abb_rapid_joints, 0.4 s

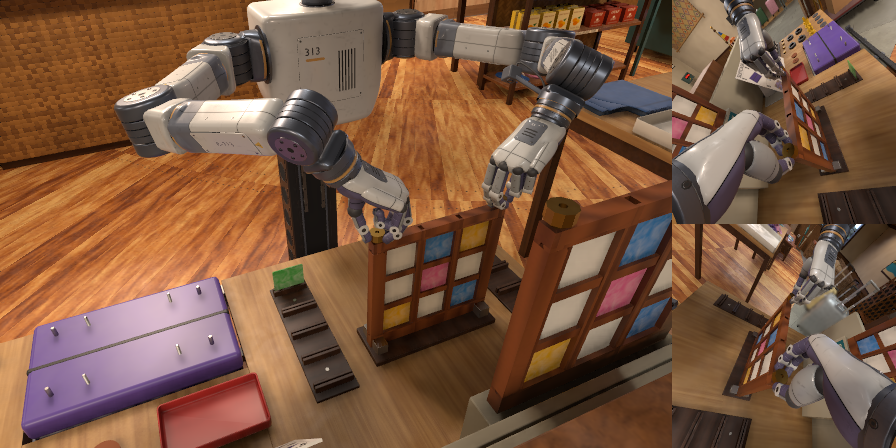R joints 91 35 -78 71 112 -75 -43, 632 -129 274, -1 0 -100, 20 98 0, 15, tips 14 31 124, 24 62 126, 5 60 125, -10 40 60, -21 40 55. L joints 92 33 -79 73 109 -71 -37, 635 104 275, 1 -1 -100, -26 97 -1, 11, tips 14 -34 124, 23 -64 126, 5 -55 123, -10 -43 56, -22 -42 51. Torso joints 712. Base. Camera 1135 -393 719, -74 29 -60, 38 92 -3
T_ROB_R: MoveAbsJ [91.3,35.0,-78.1,71.4,111.8,-74.8,-42.5], vmax, fine, tool0;
T_ROB_R: g_MoveTo 14.6;
T_ROB_R: Set_thumb [14.2,31.2,124.1];
T_ROB_R: Set_index [24.5,61.7,125.6];
T_ROB_R: Set_middle [5.4,59.8,125.0];
T_ROB_R: Set_ring [-9.8,39.9,60.3];
T_ROB_R: Set_little [-21.1,39.6,54.8];
T_ROB_L: MoveAbsJ [91.7,33.3,-78.8,73.3,109.2,-70.8,-36.7], vmax, fine, tool0;
T_ROB_L: g_MoveTo 10.9;
T_ROB_L: Set_thumb [13.5,-33.8,123.5];
T_ROB_L: Set_index [23.0,-64.1,125.5];
T_ROB_L: Set_middle [5.4,-55.2,123.1];
T_ROB_L: Set_ring [-9.9,-42.9,56.2];
T_ROB_L: Set_little [-21.9,-41.5,51.2];
Set_torso [712.4];
Set_base [0.0,0.0,0.0];

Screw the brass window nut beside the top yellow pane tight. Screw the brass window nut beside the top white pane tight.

T_ROB_R: MoveAbsJ [95.6,41.3,-85.0,87.3,95.3,-61.7,-2.2], vmax, fine, tool0;
T_ROB_R: g_MoveTo 0.1;
T_ROB_R: Set_thumb [18.8,59.0,112.8];
T_ROB_R: Set_index [21.3,45.9,119.6];
T_ROB_R: Set_middle [5.6,48.1,119.3];
T_ROB_R: Set_ring [-9.7,40.3,57.6];
T_ROB_R: Set_little [-21.2,40.7,52.6];
T_ROB_L: MoveAbsJ [91.7,33.7,-79.1,74.8,108.9,-70.5,-35.2], vmax, fine, tool0;
T_ROB_L: g_MoveTo 0.4;
T_ROB_L: Set_thumb [28.6,-61.5,111.2];
T_ROB_L: Set_index [20.2,-43.3,117.5];
T_ROB_L: Set_middle [5.5,-50.0,120.2];
T_ROB_L: Set_ring [-10.0,-43.1,56.1];
T_ROB_L: Set_little [-21.2,-40.8,51.3];
Set_torso [714.0];
Set_base [0.0,-0.1,0.0];
